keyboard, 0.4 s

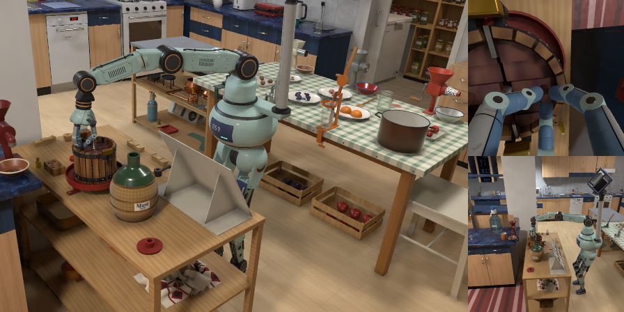R -539 814 1655, -8 99 -10, -98 -10 -18, 8, tips 0 -13 146, 11 6 146, -10 5 146. Base. Camera 1021, 4 44 90, 100 -8 0

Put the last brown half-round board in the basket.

> a1 f10 x8
